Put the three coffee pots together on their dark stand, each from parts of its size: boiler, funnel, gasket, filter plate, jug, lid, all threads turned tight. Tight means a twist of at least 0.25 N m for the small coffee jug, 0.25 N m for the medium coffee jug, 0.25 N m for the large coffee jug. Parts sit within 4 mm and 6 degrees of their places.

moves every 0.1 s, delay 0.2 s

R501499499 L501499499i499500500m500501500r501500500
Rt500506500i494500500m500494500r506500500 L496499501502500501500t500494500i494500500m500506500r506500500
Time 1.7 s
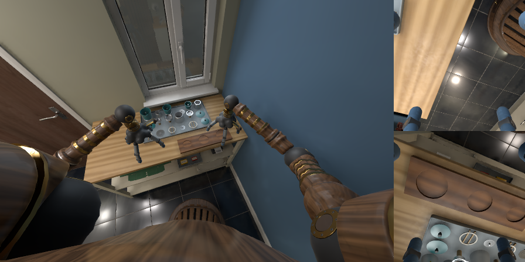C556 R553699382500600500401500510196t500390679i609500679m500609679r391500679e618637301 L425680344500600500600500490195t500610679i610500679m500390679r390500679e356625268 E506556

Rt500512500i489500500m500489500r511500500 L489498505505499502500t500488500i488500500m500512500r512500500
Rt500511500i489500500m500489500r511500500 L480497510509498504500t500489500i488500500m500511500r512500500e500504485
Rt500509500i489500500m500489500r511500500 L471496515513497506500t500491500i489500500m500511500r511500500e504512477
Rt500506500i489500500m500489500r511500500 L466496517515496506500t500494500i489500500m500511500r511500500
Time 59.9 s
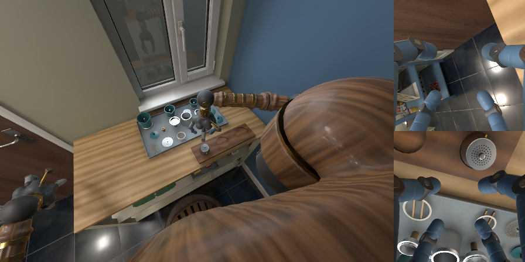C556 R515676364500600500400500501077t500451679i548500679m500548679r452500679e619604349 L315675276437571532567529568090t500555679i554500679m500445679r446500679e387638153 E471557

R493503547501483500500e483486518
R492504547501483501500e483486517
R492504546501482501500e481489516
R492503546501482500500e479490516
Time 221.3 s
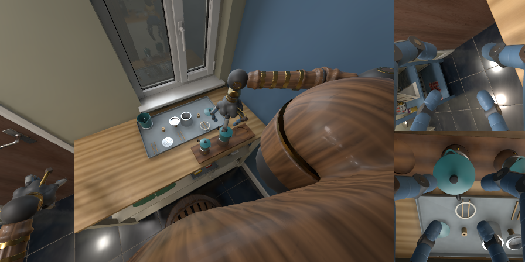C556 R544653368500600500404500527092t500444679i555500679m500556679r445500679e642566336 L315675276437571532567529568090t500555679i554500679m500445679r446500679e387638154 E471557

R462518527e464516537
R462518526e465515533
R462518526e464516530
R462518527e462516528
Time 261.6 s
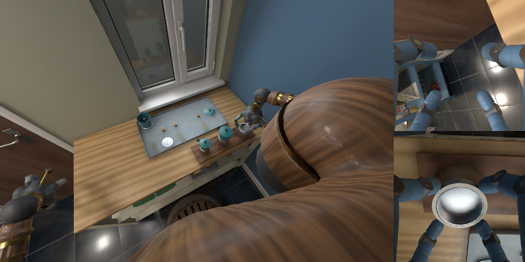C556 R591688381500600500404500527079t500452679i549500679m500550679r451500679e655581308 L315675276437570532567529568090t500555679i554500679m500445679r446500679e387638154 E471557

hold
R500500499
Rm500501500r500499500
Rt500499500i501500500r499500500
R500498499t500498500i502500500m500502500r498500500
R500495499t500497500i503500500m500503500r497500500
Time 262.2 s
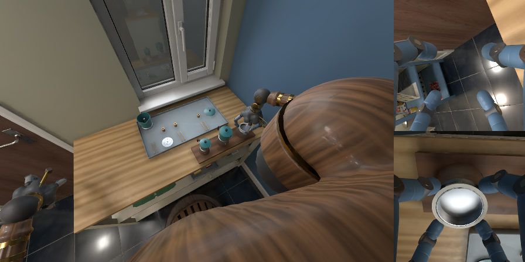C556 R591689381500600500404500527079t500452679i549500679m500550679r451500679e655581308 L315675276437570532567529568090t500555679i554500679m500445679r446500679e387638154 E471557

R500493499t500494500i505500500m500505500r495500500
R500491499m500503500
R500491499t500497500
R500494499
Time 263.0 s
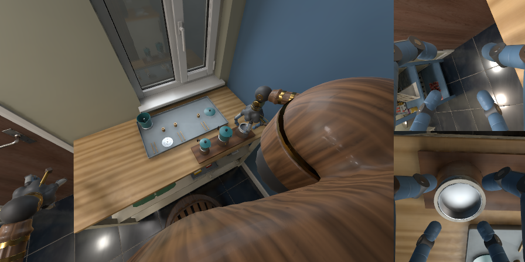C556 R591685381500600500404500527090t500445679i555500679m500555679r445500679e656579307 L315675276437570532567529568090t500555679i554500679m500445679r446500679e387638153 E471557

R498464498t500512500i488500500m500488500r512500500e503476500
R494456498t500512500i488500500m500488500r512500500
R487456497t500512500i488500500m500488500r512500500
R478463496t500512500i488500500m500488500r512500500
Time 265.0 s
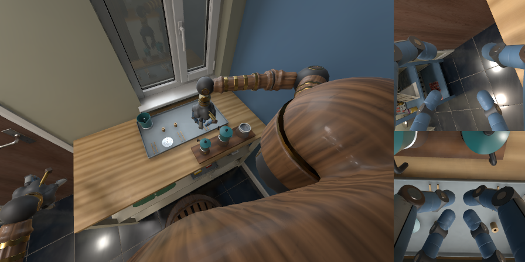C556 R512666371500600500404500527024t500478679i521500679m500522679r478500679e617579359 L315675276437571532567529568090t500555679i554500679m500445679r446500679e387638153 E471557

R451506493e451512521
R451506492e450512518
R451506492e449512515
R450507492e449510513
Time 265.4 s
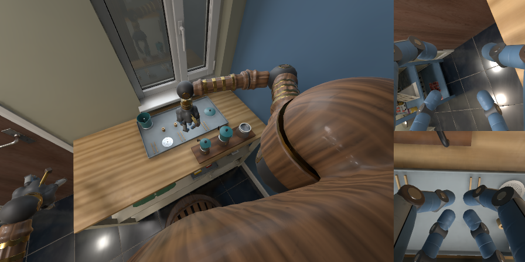C556 R487669367500600500404500527025t500478679i521500679m500522679r478500679e590586372 L315675275437571532567529568090t500555679i554500679m500445679r446500679e388638153 E471557

R451508493
R453510493
R458518494
R465527495
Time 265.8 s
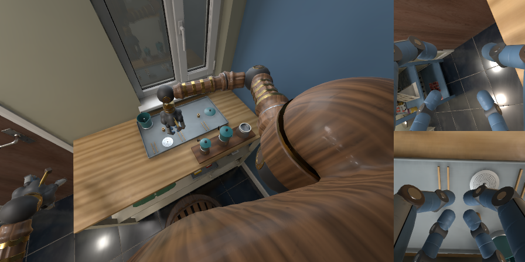C556 R465673364501600500404501527025t500478679i521500679m500522679r478500679e567590376 L315675275437571532567529568090t500555679i554500679m500445679r446500679e388638153 E471557

R476535496e472518496
R486538498e481517495
R494532499
R500522500
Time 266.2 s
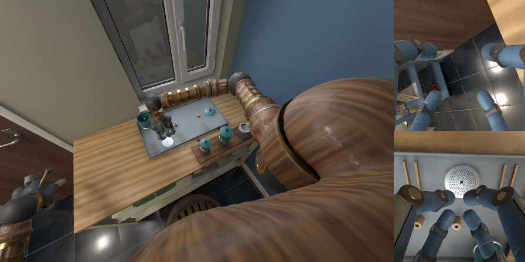C556 R452688362501600500404501527025t500478679i521500679m500522679r478500679e554598375 L316675275437571532567529568090t500555679i554500679m500445679r446500679e388638153 E471557

R502511500
hold
hold
hold
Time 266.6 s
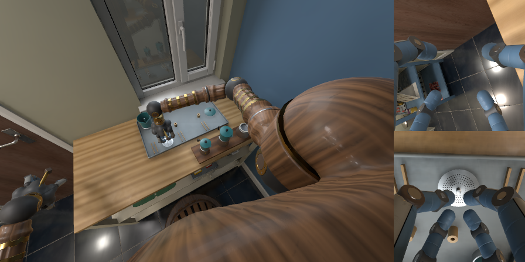C556 R452694363500600500404500527025t500478679i521500679m500522679r478500679e553602373 L315675275437571532567529568090t500555679i554500679m500445679r446500679e388638153 E471557

R502508500
R502517500
R502522500
R502522500
R502519500e495507497
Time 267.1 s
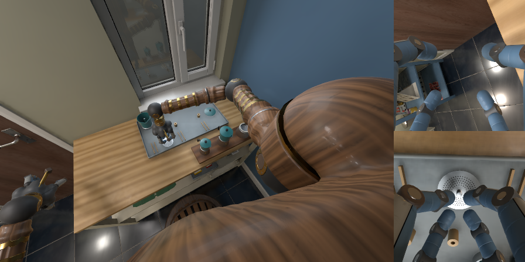C556 R452698363500600500404500527025t500478679i521500679m500522679r478500679e553604373 L315675275437571532567529568090t500555679i554500679m500445679r446500679e388638153 E471557

R501515500
R501508500
hold
Ri501500500r499501500
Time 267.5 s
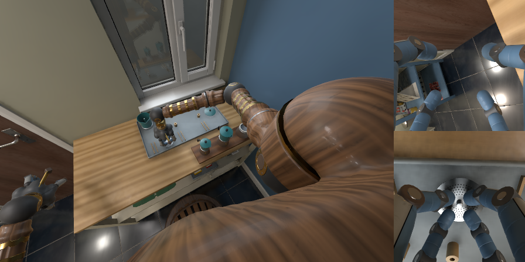C556 R452707363500600500404500527025t500478679i521500679m500522679r478500679e552607371 L316675275437571532567529568090t500555679i554500679m500445679r446500679e388638153 E471557

hold
Rt500502500i498500500m500498500r502501500
Rt500504500i496500500m500496500r504500500
Rm500496500
Rt500504500i496500500m500495500r504500500
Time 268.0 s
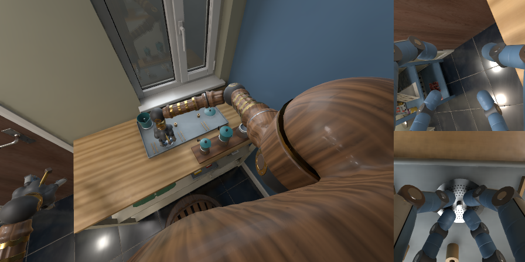C556 R452707363500600500404500527022t500479678i521500679m500521679r479500679e552608371 L315675275437571532567529568090t500555679i554500679m500445679r446500679e388638153 E471557

Rt500504500i496500500m500496500r504500500
Ri496500500m500496500r504500500
Rt500504500i496500500m500496500r504500500
Rt500504500i496500500m500496500r504500500
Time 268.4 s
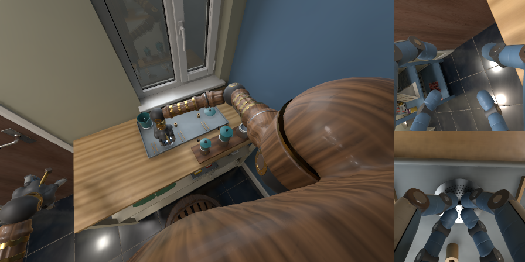C556 R452707363500600500404500527011t500484678i516500678m500515679r484500679e552608371 L315675276437571532567529568090t500555679i554500679m500445679r446500679e388638153 E471557

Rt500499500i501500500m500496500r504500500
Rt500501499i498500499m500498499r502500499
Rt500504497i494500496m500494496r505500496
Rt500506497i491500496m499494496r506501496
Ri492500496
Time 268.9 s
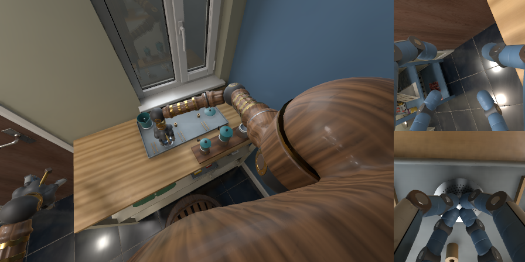C556 R452707363500600500404500527007t500486678i514500679m500512679r487500678e552608371 L315675276437571532567529568090t500555679i554500679m500445679r446500679e388638153 E471557

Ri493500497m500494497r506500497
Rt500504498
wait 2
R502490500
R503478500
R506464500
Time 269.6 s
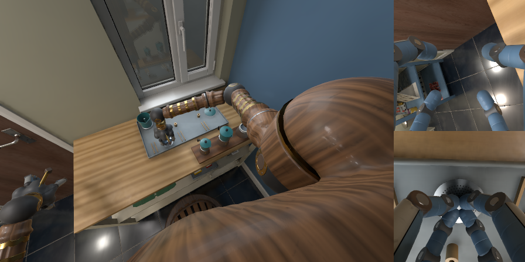C556 R452707363500600500404500527006t500487678i513500678m500512678r487500678e552608371 L315675275437571532567529568090t500555679i554500679m500445679r446500679e388638153 E471557

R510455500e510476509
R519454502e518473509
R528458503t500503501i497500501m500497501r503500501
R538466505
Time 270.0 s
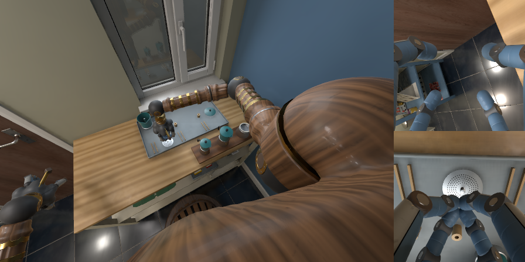C556 R455690363499600501404499527004t500488678i511500678m500511678r488500678e556601374 L316675275437571532567529568090t500555679i554500679m500445679r446500679e388638153 E471557

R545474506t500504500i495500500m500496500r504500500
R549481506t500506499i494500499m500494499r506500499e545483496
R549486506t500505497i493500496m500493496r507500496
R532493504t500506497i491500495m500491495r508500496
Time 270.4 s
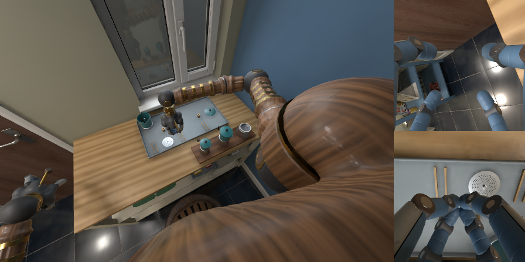C556 R472676365499600501404499527004t500488680i512500681m500512681r488500680e573592375 L315675275437571532567529568090t500555679i554500679m500445679r446500679e388638153 E471557

Rt500506496i491500495m500490495r509500495
Rt500506497m500491496
R500500499500500500500
R496503498t500504498i494500497m500494497r506500497
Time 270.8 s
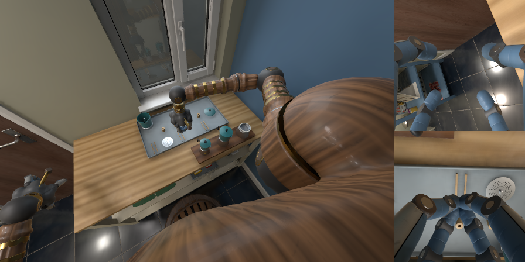C556 R482674367499600500404499527003t500489680i511500680m500511680r489500680e585589372 L315675275437570532567529568090t500555679i554500679m500445679r446500679e387638153 E471557

R489508497t500497499i502500498m500503498r497500498
R479514496t500488501i510499499m501511499r490500499
R471519495t500487501i511500499m501512499r489500499
R466523495t500493499i509500500m500509500
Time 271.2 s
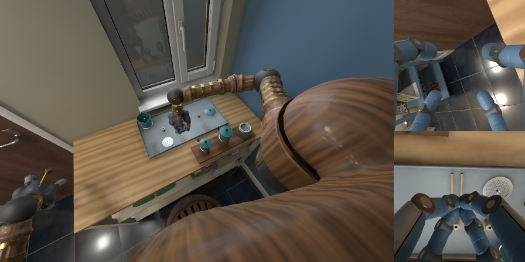C556 R477678366499600500404499527009t500485680i514500679m500513679r486500679e580592373 L315675275437570532567529568090t500555679i554500679m500445679r446500679e387638153 E471557

R464525494500500500500r496500500e458514503
R465523494
R468521495500500500500
R475516496
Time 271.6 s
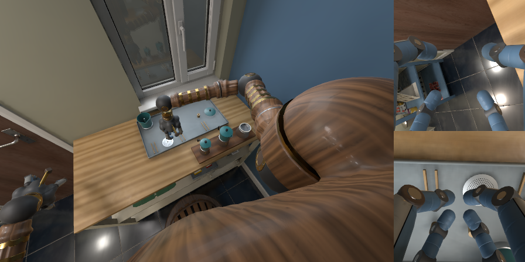C556 R461688364500600500404500527025t500478679i522500679m500522679r478500679e563598374 L315675275437571532567529568090t500555679i554500679m500445679r446500679e388638153 E471557

R484511497
R492505498
hold
hold
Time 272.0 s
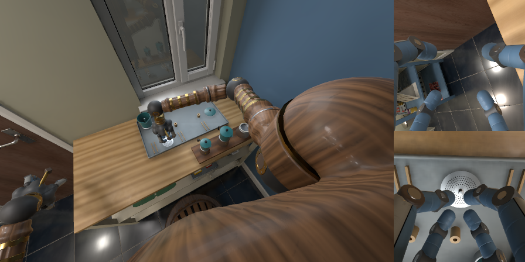C556 R453694363501600499404501527025t500478678i522500679m500522679r478500679e554602373 L316675275437571532567529568090t500555679i554500679m500445679r446500679e388638153 E471557

hold
R501500500
hold
R501502500
R501511500
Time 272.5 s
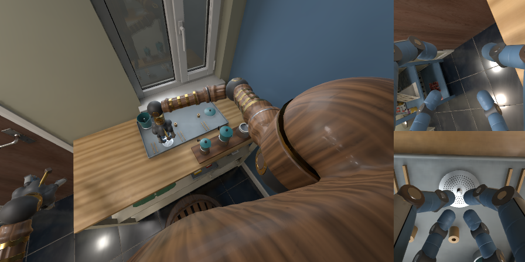C556 R452694363500600500404500527025t500478678i522500679m500522679r478500679e554602373 L315675275437571532567529568090t500555679i554500679m500445679r446500679e388638153 E471557

R501519500
R501521500e494507497
R501520501e494506497
R501518501
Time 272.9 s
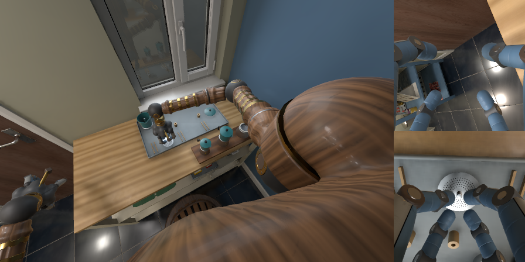C556 R452699363500600499404500527025t500478678i522500679m500522679r478500679e554605372 L315675275437571532567529568090t500555679i554500679m500445679r446500679e388638153 E471557

R501514500
hold
R502502499i500501500
hold
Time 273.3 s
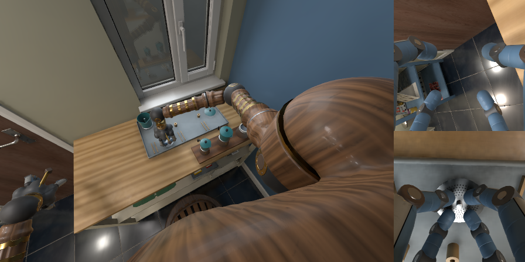C556 R452707363500600499404500527024t500478678i522499679m500522679r478500678e552608371 L316675275437571532567529568090t500555679i554500679m500445679r446500679e388638153 E471557

hold
R502502500t500503500i497501500m501497500r503500500
Rt500504500i496501500m500496500r504500500
Ri496500500m500496500
Rt500504500i496500500m500496500r504500500
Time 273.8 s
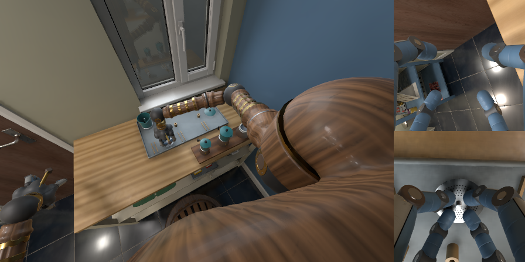C556 R452707363500600500404500527021t500480678i520500679m500520679r479500678e552608371 L315675276437571532567529568090t500555679i554500679m500445679r446500679e388638153 E471557

Rt500504500i496500500m500496500r504500500
Rt500504501i496500501m500496501r504500501
Rt500504501i496500501m500496501r504500501
Rt500499500i495500500m500496500r504500500
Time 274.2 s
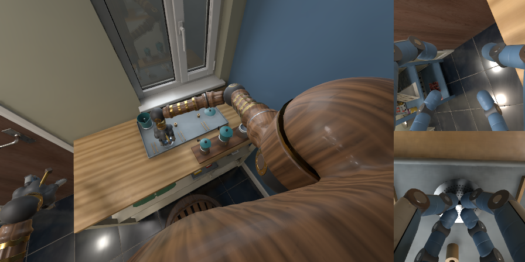C556 R452707363500600500404500527010t500485679i515500679m500515679r485500679e552608371 L315675276437571532567529568090t500555679i554500679m500445679r446500679e388638153 E471557

Ri499500500m500494500r506500500
Rt500503498i497500498m500497498r503500498
Rt500507498i492500496m500493496r507501496
Rt500508498i490500495m500493495r507501495
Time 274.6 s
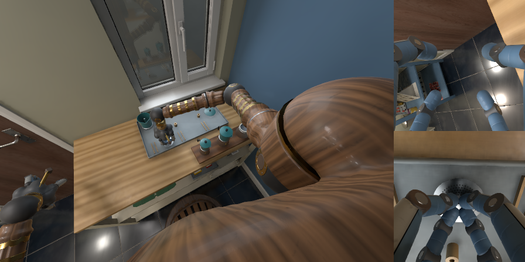C556 R452707364500600500404500527008t500484679i514500680m500512680r488499680e552608371 L315675276437571532567529568090t500555679i554500679m500445679r446500679e388638153 E471557

hold
Ri492500496
Rt500505497r508500496
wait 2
R502492500
R503480500
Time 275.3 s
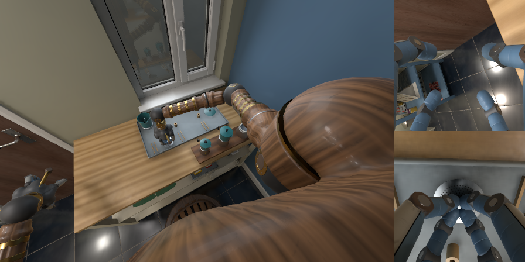C556 R452707363500600500404500527005t500487679i512500679m500512679r488500679e552608371 L315675276437571532567529568090t500555679i554500679m500445679r446500679e388638153 E471557

R507465500
R513456500e513477509
R523456502e522474509
R532461504t500506497
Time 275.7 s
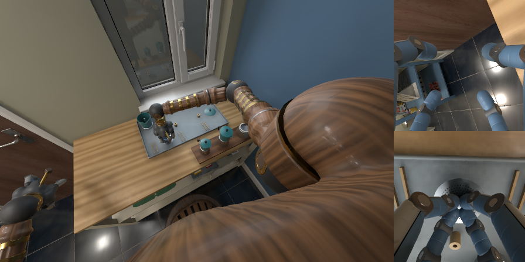C556 R454696363500600500404500527005t500487679i513500679m500512679r488500679e555605372 L316675275437571532567529568090t500555679i554500679m500445679r446500679e388638153 E471557

R540469505
R546476506
R549482506e545484495
R550486506e546485492
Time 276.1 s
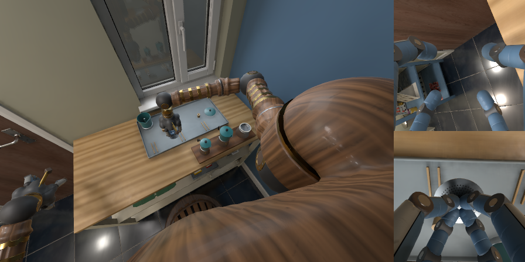C556 R468680365499600500404499527005t500487679i513501679m500512679r488500679e569595375 L316675275437571532567529568090t500555679i554500679m500445679r446500679e388638153 E471557

R551488506e547486489
R551488506
R550487506
R550487506
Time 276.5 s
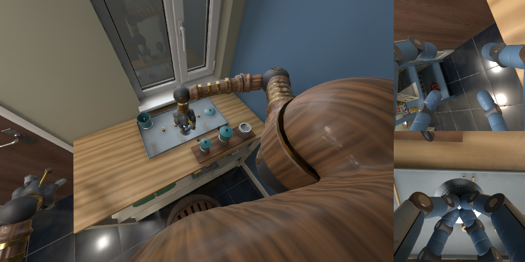C556 R493673368499600500404499527005t500487679i513501679m500512679r488500679e596587369 L315675275437571532567529568090t500555679i554500679m500445679r446500679e388638153 E471557

R550488506e543483479
R550488506e542481477
R550488505i492501496m500493497r507500496e540483474
R550488505e538483472
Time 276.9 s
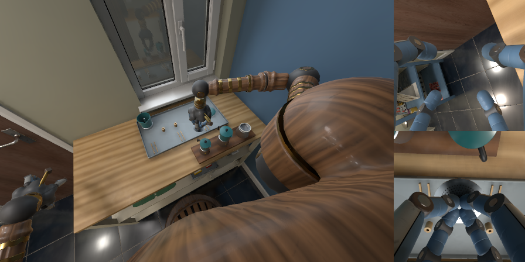C556 R512669371499600500404499527005t500487679i513501679m500512679r488500679e612582361 L315675275437570532567529568090t500555679i554500679m500445679r446500679e387638153 E471557

R549487506
R549487506
R550488505
R550488505
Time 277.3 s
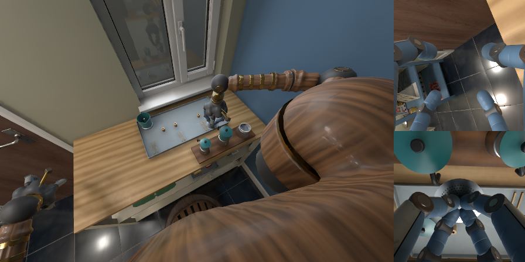C556 R533663374499600500404499527005t500488679i513501679m500512680r488500679e630574348 L315675276437570532567529568090t500555679i554500679m500445679r446500679e387638153 E471557

R549487505e527481466
R549487506e523481467
R548488506e522483466
R549489506
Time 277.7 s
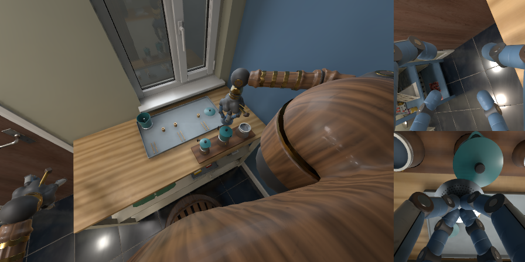C556 R558657377499600500404500527005t500488679i513501679m500512680r488500679e648566327 L315675276437570532567529568090t500555679i554500679m500445679r446500679e387638153 E471557

R549492505
R547497505
R539507504
R530516503i491500495m499492495r506501496e506503486
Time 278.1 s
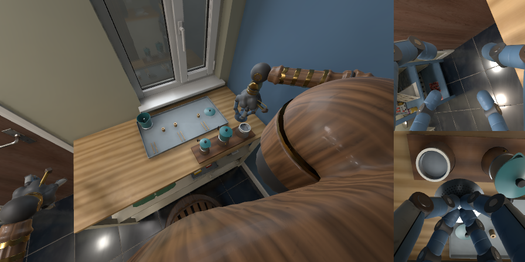C556 R577654379499600499404500527005t500488679i513501679m500512680r488500679e654562315 L315675276437570532567529568090t500555679i554500679m500445679r446500679e387638153 E471557

R520522502e503508492
R513525501
R508527500501500499500
R505528499
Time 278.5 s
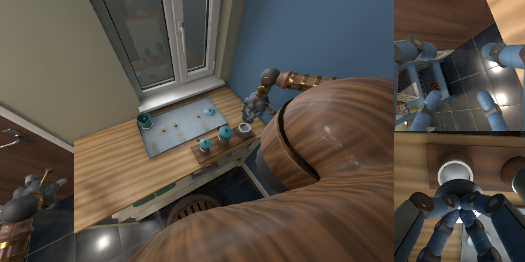C556 R589663381499600499404500527005t500488679i512501679m499512679r488501679e657565308 L315675276437570532567529568090t500555679i554500679m500445679r446500679e387639154 E471557

R502528498
R500527498
R499524499e497513505
R499518499
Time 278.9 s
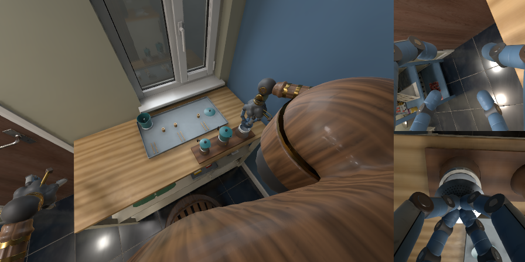C556 R591676381500600500404500527005t500488679i512501679m499512679r487501679e657573307 L315676276437570532567529568090t500555679i554500679m500445679r446500679e387639154 E471557

R500509499
Rt499506497i492500496m501493496
hold
hold
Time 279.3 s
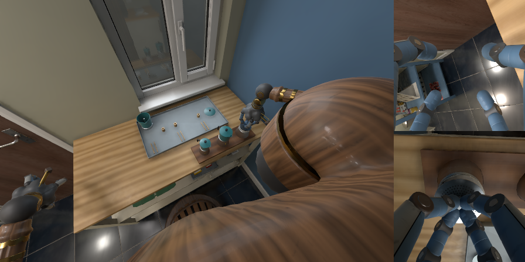C556 R591682381500600500404500527005t500488679i512501679m500513679r487501678e656576308 L315675276437570532567529568090t500555679i554500679m500445679r446500679e387638153 E471557

hold
R499504498
R499508498
R499508499
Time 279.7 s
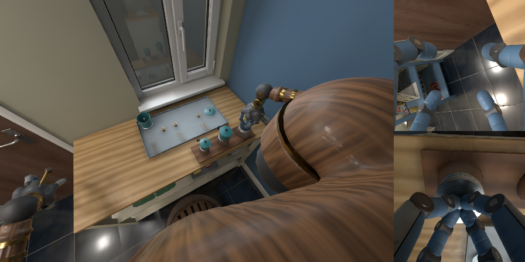C556 R591682381500600500404500527005t500488679i512502679m500513679r488501678e656576308 L315675276437570532567529568090t500555679i554500679m500445679r446500679e387638153 E471557

R500506499
R500503499
Rt499505497i492501496m500492496r505499498
hold
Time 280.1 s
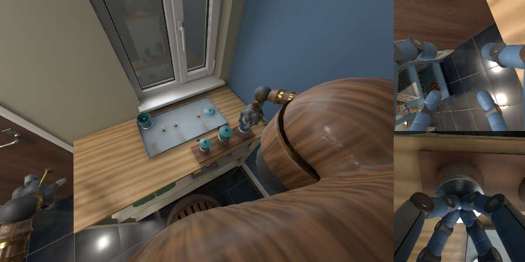C556 R591685381500600500404500527005t500488679i512502679m500513679r488501678e656579309 L315675276437570532567529568090t500555679i554500679m500445679r446500679e387638154 E471557

hold
R501501499t500503499i496500498m500496498r503500499
R501500499t500501500i500500501m500501500r500500499
R500499499t500499500i501500500r499500500
R500498499t500498500i502500500m500501500r498500500
R500497499t500498499i502500499m500502499r498500499
R501496499t500497500i503500500m500503500r497500500
Rt500492500i509499500m500508500r492500500
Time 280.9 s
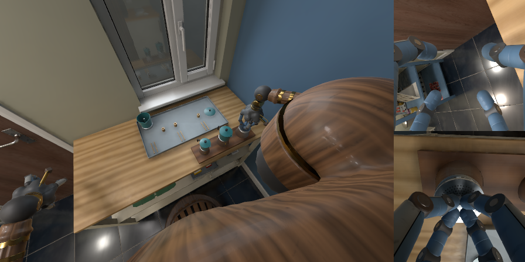C556 R591685381500600500404500527008t500487679i514502680m500515680r486501679e656578308 L315675276437570532567529568090t500555679i554500679m500445679r446500679e387638154 E471557

R500498498t500490500i510499500m500510500r490499501
Rt500492500
Ri505499500
R500498499t500498500
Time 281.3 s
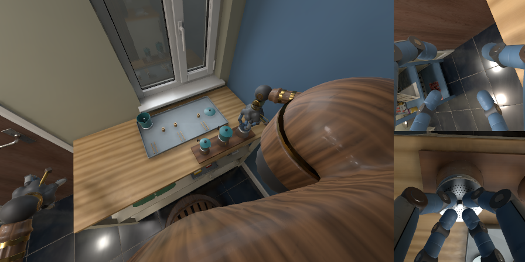C556 R591684381500600500404500527022t500479679i520501679m500521679r480501678e656578308 L315675276437570532567529568090t500555679i554500679m500445679r446500679e387638153 E471557

R500488499t500493500i507499500m500506500r493500500
R499477499t500488500i512500500m500512500r488500500
R495465499t500484500i516500500m500516500r483500500
R490457500t500483500i518500500m500518500r482500500e500473506
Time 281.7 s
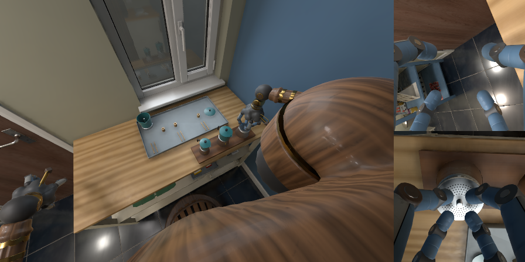C556 R591680381500600500404500527036t500472679i528500679m500528679r473500679e656575307 L315675276437570532567529568090t500555679i554500679m500445679r446500679e387638153 E471557

R482461501t500483500i519500500m500519500r481500500
R472470502t500482500i519500500m500519500r481500500
R461482503t500484500i517500500m500517500r483500500
R454492504
